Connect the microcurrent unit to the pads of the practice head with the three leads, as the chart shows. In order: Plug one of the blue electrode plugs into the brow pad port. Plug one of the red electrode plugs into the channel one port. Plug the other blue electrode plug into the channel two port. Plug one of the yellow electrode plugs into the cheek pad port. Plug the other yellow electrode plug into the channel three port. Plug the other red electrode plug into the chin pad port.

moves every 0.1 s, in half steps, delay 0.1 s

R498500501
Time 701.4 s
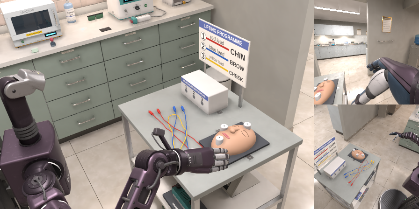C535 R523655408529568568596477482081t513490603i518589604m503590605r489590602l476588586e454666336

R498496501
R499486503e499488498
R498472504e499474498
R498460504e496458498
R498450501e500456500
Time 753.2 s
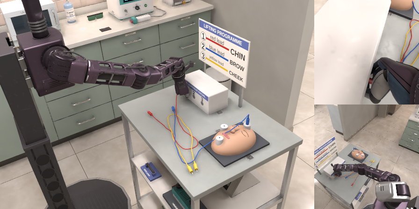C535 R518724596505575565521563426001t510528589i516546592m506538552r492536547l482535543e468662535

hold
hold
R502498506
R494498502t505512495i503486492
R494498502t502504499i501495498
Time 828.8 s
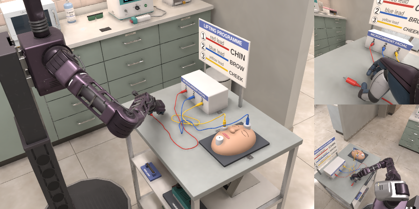C535 R479725558476590536583500555012t514522590i514557592m506537563r492534555l482533550e457667466

R478510526502500499500
R472520530502502499500
R473532529
R479536523
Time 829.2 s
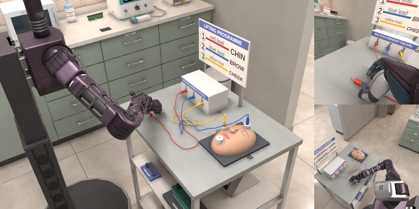C535 R474729563476590537584499554012t514522590i514557592m506537563r492534555l482533550e455673469

R487534513
R494526506t500504500i501495500
R497514502
Rt500503500i501495500
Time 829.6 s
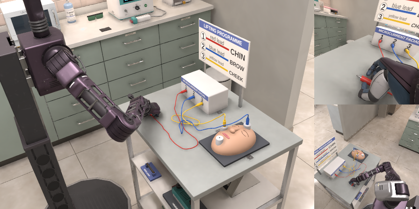C535 R473734565477590537584499554009t515524590i515553592m506537562r492534555l482533550e454676472

Rt499498500i500495500
Ri500495500
Ri500495500
Ri500495500
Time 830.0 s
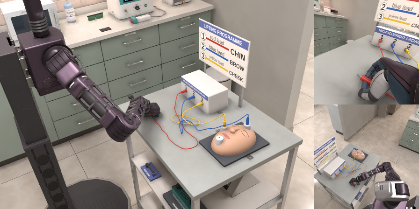C535 R473734565477590537584499554007t515523590i515548592m506537562r492534555l482533550e454677472

R497506499i500495500
Rt500506498i501495497m500500499r500500499l500500499
Rt501513495i502490493m500500497r500500497l500500498
Rt501519492i503486489
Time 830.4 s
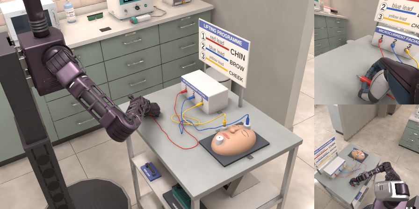C535 R473734565477590537584499554004t515525589i516545591m506537561r492534554l482533549e454677472

Rm500500497l501500498
Rt501517492i503484489m500500497r500500498l501500498
Rr500500498
Rm500500497r500500498l500500498
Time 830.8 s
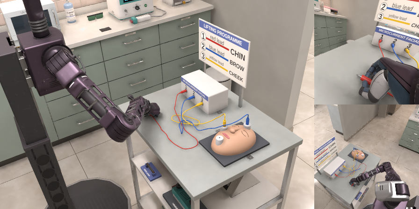C535 R473734565477590537584499554003t515526589i516545591m506538557r492534551l483533547e454677472

hold
R503498498m500500498r500500498l500500498
R509486492496500498500m500500498r500500498
R521470482489498490500
R538456466481494481500t501512494i503487491m500500498r499501498l500501499
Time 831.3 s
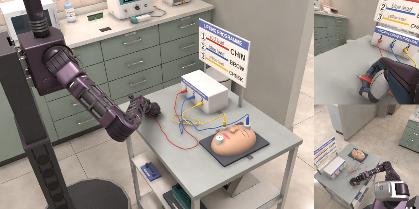C535 R474732564478591536584499555003t515527590i516546592m506538554r492534549l482533545e454676471

R551452453475492476500t501507497i502491495l500501499
R560452442472490471500t501506497i502492495l500501499
R566454436471490469500i502491495r500501499l500501499
R569456434470490467500
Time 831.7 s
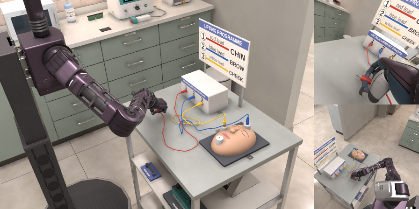C535 R487722551496599516579494561003t515526590i519546592m506538553r491535547l482534543e459664465

R571460433468490468500e511448476
R571462433468490468500e507450477
R573464432469490470500
R571466433471490469500t502508496i497490493r500501500
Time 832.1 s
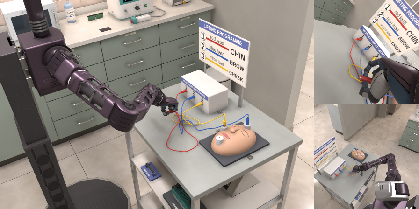C535 R501715538514599497574491567003t514526590i520546592m506538553r492535547l482535543e460656462

R572468430471492469500
R572470430470492467500t503510496i499488492
R573472429468490468500t502508497i499490494
R573474432468490468500t502510496i501488493
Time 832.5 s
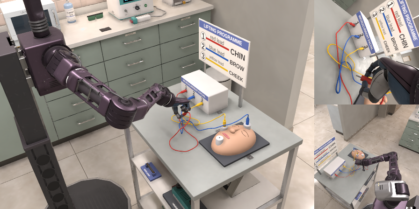C535 R518708522538589477566491574003t516526590i516546592m506538553r492536547l482535543e459649457

R573476432470490467500t502512495i503487492
R572478430470490467500t502514493i502486490
R572482430468490466500t502515492i503485489
R570486431467490467500t502517491i504483487
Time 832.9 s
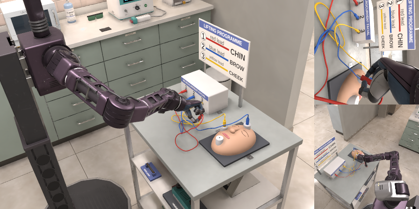C535 R532704509556574464560493580003t516526590i516546592m506538553r492536547l482535543e458647455

R564492437467490467500
R559498441470490467500
R546508454474492471500
R529516472483494480500
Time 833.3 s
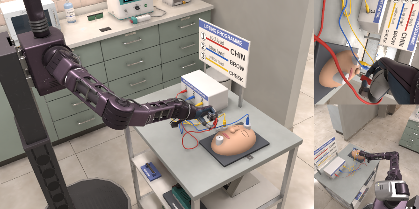C535 R547702494575548454553499585003t516527590i516545592m506538553r492536547l482535543e457650455

R513514487491498489500
R505506497495500496500t501516492i504483489
Rt500512495i503487492
Rt499508497i502490495
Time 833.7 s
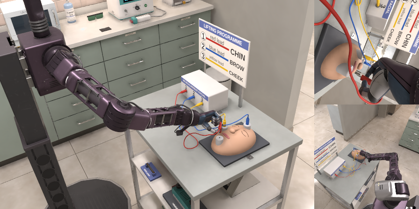C535 R549704492577542453552501586003t516527590i516546592m506538553r492536547l482535543e457652457

Rt500509497
hold
hold
R496498500
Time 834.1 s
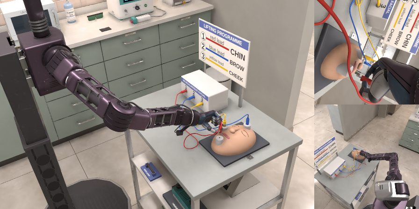C535 R549704492577542453552501586003t515526590i515546593m506538553r492536547l482535543e457652457

hold
hold
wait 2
R499502503e504498502
R498506504501500497500e505500504
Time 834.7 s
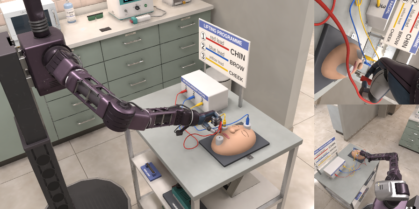C535 R549704492577543453552501586003t515526590i515546593m506538553r492536547l482535543e457652457

R498510504
R498512504499500498500
R498512504
R498510504499500498500
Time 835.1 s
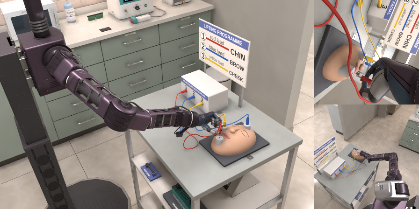C535 R549706493578542453552500586003t515526590i515546593m506538553r492536547l482535543e458653457

R498508504
R498506504
R498506501
R498506501
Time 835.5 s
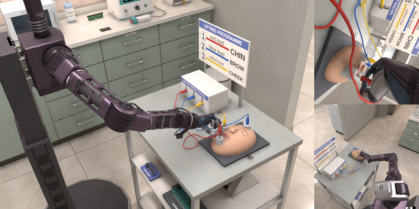C535 R549708493578541453552500586003t515526590i515546593m506538553r492536547l482535543e458654458

R498504501502500499500
R498504501
R498504501503500498500
R498506501503500498500
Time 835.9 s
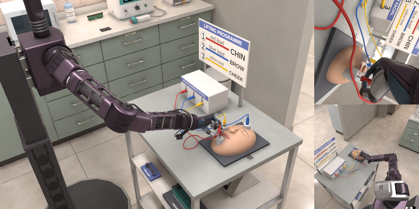C535 R549710493578541453552499586003t514526590i515546593m506538553r492536547l482535543e458655458

R498506501505500497500t501511495i502488492
R498506501t502513494i503486491
Rt502514493i503485489
Rt503516492i503483488
